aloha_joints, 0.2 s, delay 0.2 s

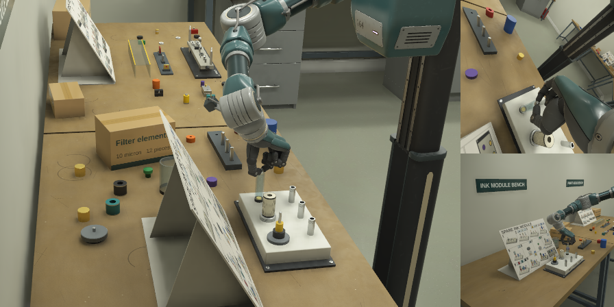R joints 69 -7 -98 64 -81 103 45, 389 128 103, 0 0 -100, -87 -50 0, 1, tips 17 34 106, 19 57 107, 6 45 64, -10 41 57, -22 41 52. Torso joints 839. Base. Camera 891 1407 803, -28 -86 -43, -95 29 5
[1.209, -0.130, -1.712, 1.124, -1.407, 1.800, 0.791, 0.01, 0.017, 0.034, 0.106, 0.019, 0.057, 0.107, 0.006, 0.045, 0.064, -0.010, 0.041, 0.057, -0.022, 0.041, 0.052, 0.839, 0.000, 0.000, 0.000]

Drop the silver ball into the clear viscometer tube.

[1.209, -0.128, -1.712, 1.127, -1.406, 1.801, 0.793, 0.02, 0.017, 0.033, 0.106, 0.019, 0.058, 0.107, 0.006, 0.045, 0.064, -0.011, 0.042, 0.057, -0.021, 0.040, 0.052, 0.839, 0.000, 0.000, 0.000]
